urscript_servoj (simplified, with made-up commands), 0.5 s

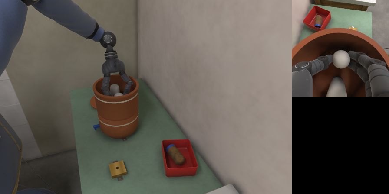R joints 146 -7 -131 100 -74 50 -13, 664 17 234, 1 -46 -89, -100 -4 1, 38, tips 0 -31 176, 15 30 179, -15 30 178. Torso joints 378. Base. Camera 477 -759 761, 32 76 -56, 92 -38 1
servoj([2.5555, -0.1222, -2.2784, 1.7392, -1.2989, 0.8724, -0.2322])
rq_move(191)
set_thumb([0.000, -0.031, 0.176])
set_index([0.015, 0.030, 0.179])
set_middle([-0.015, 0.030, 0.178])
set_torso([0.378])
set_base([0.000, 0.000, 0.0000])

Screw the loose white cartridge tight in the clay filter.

servoj([2.5526, -0.1246, -2.2790, 1.7326, -1.3077, 0.8796, -0.2105])
rq_move(180)
set_thumb([0.000, -0.034, 0.176])
set_index([0.015, 0.034, 0.179])
set_middle([-0.015, 0.035, 0.178])
set_base([0.000, 0.000, -0.0002])
